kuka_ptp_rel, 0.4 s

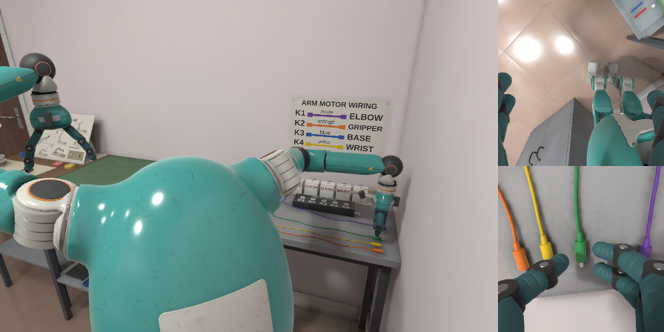R joints 75 51 121 99 -77 -93 -85, 84 -677 864, 1 2 -100, 63 -78 0, 23, tips 0 -20 145, 12 19 146, -12 19 147. L joints 115 83 -61 112 -58 109 -26, 366 244 1179, 0 0 -100, 0 -100 0, 126, tips 0 75 145, 12 -74 147, -12 -74 147. Torso joints 461. Base. Camera -541 104 1453, 85 -39 -36, -42 -91 -1

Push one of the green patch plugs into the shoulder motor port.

R: PTP_REL {A1 -0.83, A2 -1.43, A3 1.75, A4 0.21, A5 1.53, A6 1.64, A7 -0.23}
R: GRIP(22.7)
